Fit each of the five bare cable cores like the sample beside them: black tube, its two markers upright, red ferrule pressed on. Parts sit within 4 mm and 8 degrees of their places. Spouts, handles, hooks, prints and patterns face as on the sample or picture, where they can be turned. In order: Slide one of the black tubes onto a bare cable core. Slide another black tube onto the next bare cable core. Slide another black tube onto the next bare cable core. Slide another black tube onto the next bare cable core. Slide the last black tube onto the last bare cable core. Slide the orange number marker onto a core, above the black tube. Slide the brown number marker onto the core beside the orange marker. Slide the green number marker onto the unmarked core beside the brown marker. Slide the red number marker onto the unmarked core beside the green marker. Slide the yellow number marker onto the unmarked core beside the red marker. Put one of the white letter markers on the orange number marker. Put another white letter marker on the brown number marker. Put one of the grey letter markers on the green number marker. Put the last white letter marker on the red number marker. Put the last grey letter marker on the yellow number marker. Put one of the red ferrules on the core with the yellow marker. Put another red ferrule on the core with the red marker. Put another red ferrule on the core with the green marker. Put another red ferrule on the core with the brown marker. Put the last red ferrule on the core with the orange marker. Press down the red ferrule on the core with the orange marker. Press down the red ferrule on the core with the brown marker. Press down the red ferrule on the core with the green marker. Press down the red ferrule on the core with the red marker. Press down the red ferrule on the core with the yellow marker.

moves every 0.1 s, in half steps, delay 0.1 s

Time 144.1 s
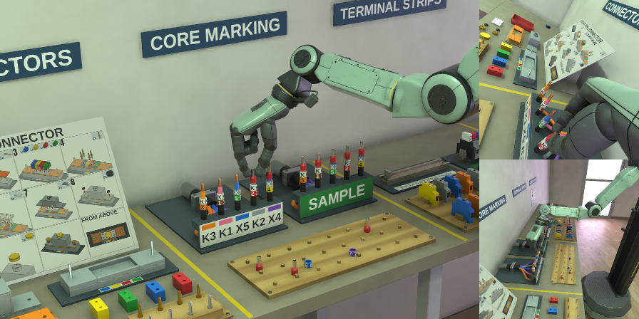C522 R500666656496600493401495491000t519541649i522567650m508554576r486551568e596611610

R500492500t501493500i499508500m500499503r500499503
R501480497t500495500i499508500m500500505r500499506
R501468487m500497507r500499506
R502466470t500501500m500499508r500499507
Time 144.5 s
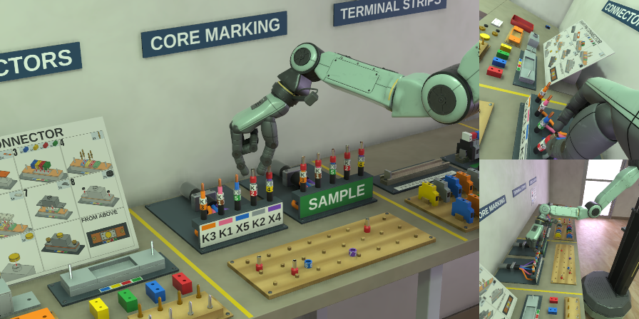C522 R500664656496600493401495491008t519536649i521573650m508553579r486550571e596611610

R501478442501500497500m499501505r500499506
R503496418m499502504
R504514405m500500503
R505526402499500498500m500500503r500500501
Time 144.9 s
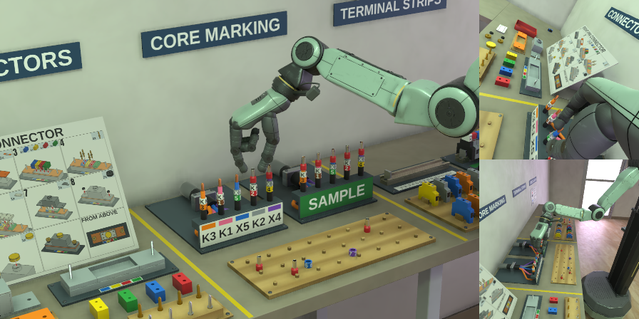C522 R500659644497600493400496491009t519537649i521576650m508553586r486549578e599617603

R506536404498500497500
R506544409
R505554414501500497500m500500501
R502562421501500497500
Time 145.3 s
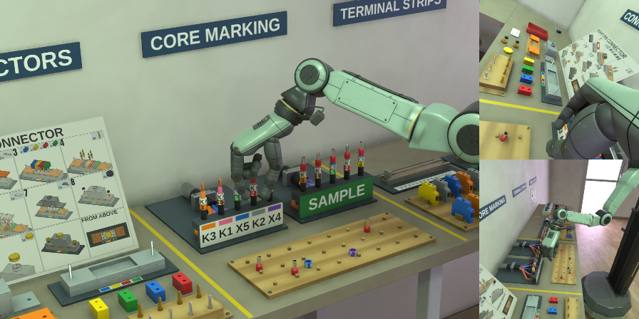C522 R502667623498600493400498491008t519537649i521576650m508553589r486549579e605624590

R502572435
R504580450499500498500
R502574473
R502562492
